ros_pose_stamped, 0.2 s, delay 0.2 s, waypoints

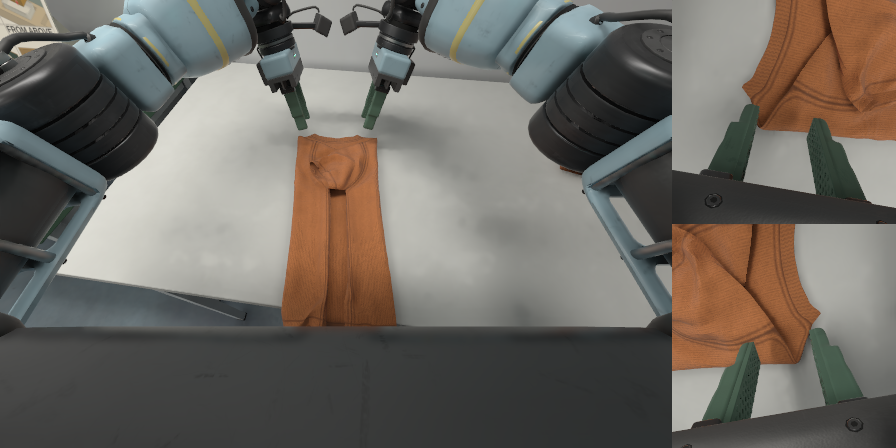R 650 -69 864, -20 25 -95, 98 0 -21, 40. L 650 71 863, -21 -24 -95, -98 1 22, 39. Base. Head 0 60. Camera 217 0 1167, 50 0 -87, 0 -100 0
right_pose: {position: {x: 0.6502, y: -0.0688, z: 0.8644}, orientation: {x: -0.708, y: -0.688, z: -0.015, w: 0.160}}
right_gripper: {position: 0.0403}
left_pose: {position: {x: 0.6498, y: 0.0708, z: 0.8626}, orientation: {x: 0.703, y: -0.693, z: 0.009, w: 0.162}}
left_gripper: {position: 0.0391}
base: {forward: 0.0000, left: 0.0000, turn_left: 0.000}
head: {pan: 0.000, tilt: 1.052}

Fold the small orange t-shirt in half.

right_pose: {position: {x: 0.6496, y: -0.0787, z: 0.8474}, orientation: {x: -0.709, y: -0.694, z: -0.033, w: 0.124}}
right_gripper: {position: 0.0493}
left_pose: {position: {x: 0.6475, y: 0.0762, z: 0.8455}, orientation: {x: 0.704, y: -0.699, z: 0.027, w: 0.124}}
left_gripper: {position: 0.0498}
base: {forward: -0.0001, left: -0.0002, turn_left: 0.000}
head: {pan: 0.000, tilt: 1.046}
